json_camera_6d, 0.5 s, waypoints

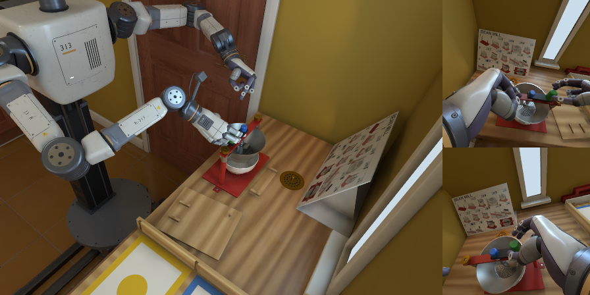R 38 -54 941, 57 18 80, 58 60 -55, 37, tips 15 21 124, 24 73 126, 6 72 125, -10 40 66, -21 39 60. L 70 -179 1025, -18 98 -2, -98 -17 11, 0, tips 21 -44 80, 18 -48 125, 6 -44 74, -10 -40 66, -22 -39 60. Base. Camera 1686, 8 -72 -69
{"right": {"position": [0.038, -0.054, 0.941], "rotation": [0.585, -0.776, -0.238, 0.579, 0.604, -0.547], "gripper": 0.037, "thumb": [0.015, 0.021, 0.124], "index": [0.024, 0.073, 0.126], "middle": [0.006, 0.072, 0.125], "ring": [-0.010, 0.040, 0.066], "little": [-0.021, 0.039, 0.060]}, "left": {"position": [0.070, -0.179, 1.025], "rotation": [-0.103, -0.039, -0.994, -0.979, -0.174, 0.108], "gripper": 0.000, "thumb": [0.021, -0.044, 0.080], "index": [0.018, -0.048, 0.125], "middle": [0.006, -0.044, 0.074], "ring": [-0.010, -0.040, 0.066], "little": [-0.022, -0.039, 0.060]}, "base": [0.000, 0.000, 0.000]}

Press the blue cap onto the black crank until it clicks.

{"right": {"position": [0.036, -0.040, 0.953], "rotation": [0.583, -0.778, -0.234, 0.583, 0.601, -0.546], "gripper": 0.029, "thumb": [0.015, 0.027, 0.123], "index": [0.024, 0.068, 0.126], "middle": [0.006, 0.068, 0.125], "ring": [-0.010, 0.041, 0.066], "little": [-0.021, 0.040, 0.060]}, "left": {"position": [0.070, -0.179, 1.025], "rotation": [-0.104, -0.039, -0.994, -0.979, -0.174, 0.110], "gripper": 0.000, "thumb": [0.021, -0.044, 0.080], "index": [0.017, -0.048, 0.124], "middle": [0.006, -0.044, 0.074], "ring": [-0.010, -0.040, 0.066], "little": [-0.022, -0.039, 0.060]}, "base": [0.000, 0.000, 0.000]}
